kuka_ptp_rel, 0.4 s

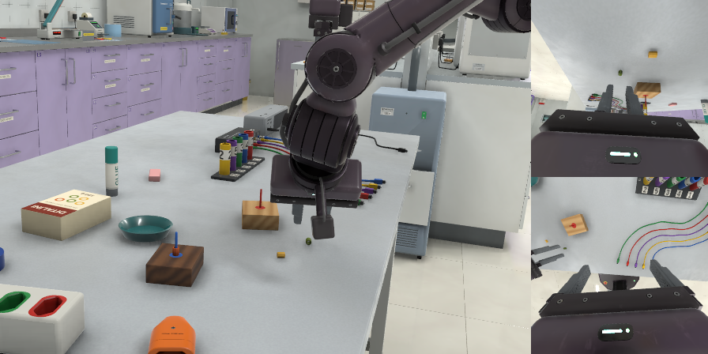R joints 25 -10 -16 79 -6 -106 25, 549 -49 223, 0 0 -100, 0 -100 0, 110. L joints 54 27 -96 35 -39 43 17, 544 175 45, 4 -71 -71, 100 6 0, 22. Torso joints 931. Camera 532 974 313, 9 -96 -26, -99 -11 5

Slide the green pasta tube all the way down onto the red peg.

L: PTP_REL {A1 -1.40, A2 -6.42, A3 -4.40, A4 -10.98, A5 3.36, A6 6.04, A7 0.86}
